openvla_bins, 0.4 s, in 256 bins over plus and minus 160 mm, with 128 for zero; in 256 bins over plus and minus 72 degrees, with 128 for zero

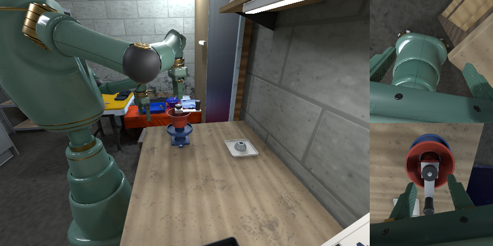R -31 -127 740, 4 88 47, -35 -43 83, 50. L -241 -45 1000, 3 89 46, 56 37 -74, 110. Base. Camera 473, -3 -89 -46

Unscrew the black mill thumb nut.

128 131 130 127 128 129 116 128 128 128 128 128 128 255 128 128 128
